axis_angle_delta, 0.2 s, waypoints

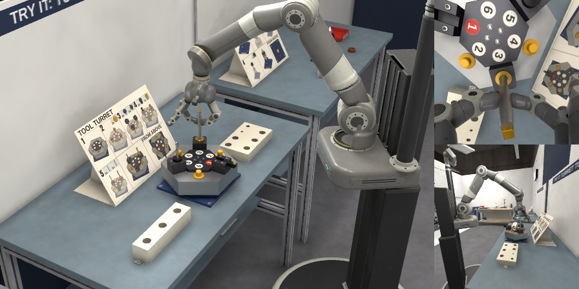R 562 -247 1004, 6 -2 -100, 94 -34 6, 9, tips 0 -20 157, 30 103 174, 0 13 159, -30 95 176. Base. Camera 699 1713 2133, -9 -84 -53, -99 10 1

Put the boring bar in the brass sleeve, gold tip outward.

position: 0.0 0.0 -1.5; rotation: -0.56 -0.81 0.13 0.1; gripper: 0.0; thumb: 0.0 1.1 -0.6; index: 0.0 0.5 -0.3; middle: 0.0 -1.6 -0.9; ring: 0.0 0.0 0.0
base: 0.0 0.0 0.0
